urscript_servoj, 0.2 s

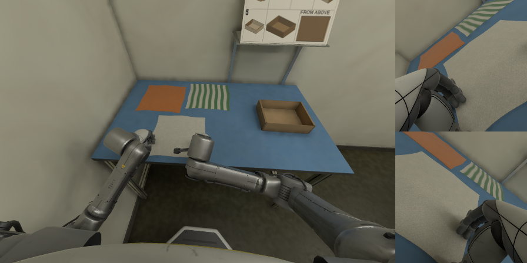R joints 35 16 -67 114 1 -101 78, 508 36 816, 2 0 -100, 100 1 2, 49, tips 13 18 134, 25 83 135, 7 84 135, -11 84 131. L joints 2 24 -17 129 7 -87 28, 508 276 817, 2 0 -100, -100 0 -2, 49, tips 13 -18 134, 25 -83 135, 6 -84 135, -11 -85 131. Torso joints 722. Base. Head 5 50. Camera 129 8 1416, 64 5 -77, 9 -100 0
servoj([0.6110, 0.2723, -1.1768, 1.9936, 0.0143, -1.7684, 1.3545]) # right
rq_move(135) # right
set_thumb([0.013, 0.018, 0.134]) # right
set_index([0.025, 0.083, 0.135]) # right
set_middle([0.007, 0.084, 0.135]) # right
set_ring([-0.011, 0.084, 0.131]) # right
servoj([0.0301, 0.4103, -0.2959, 2.2565, 0.1292, -1.5271, 0.4852]) # left
rq_move(134) # left
set_thumb([0.013, -0.018, 0.134]) # left
set_index([0.025, -0.083, 0.135]) # left
set_middle([0.006, -0.084, 0.135]) # left
set_ring([-0.011, -0.085, 0.131]) # left
set_torso([0.722])
set_base([0.000, 0.000, 0.0000])
set_head([0.0864, 0.8713])

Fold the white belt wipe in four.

servoj([0.6116, 0.2680, -1.1700, 1.9775, 0.0231, -1.7652, 1.3551]) # right
rq_move(154) # right
set_thumb([0.014, 0.022, 0.134]) # right
set_index([0.025, 0.079, 0.135]) # right
set_middle([0.007, 0.079, 0.135]) # right
set_ring([-0.011, 0.079, 0.131]) # right
servoj([0.0366, 0.4094, -0.2954, 2.2449, 0.1363, -1.5295, 0.4853]) # left
rq_move(154) # left
set_thumb([0.014, -0.022, 0.134]) # left
set_index([0.025, -0.078, 0.135]) # left
set_middle([0.006, -0.079, 0.135]) # left
set_ring([-0.011, -0.080, 0.131]) # left
set_base([0.000, 0.000, 0.0001])
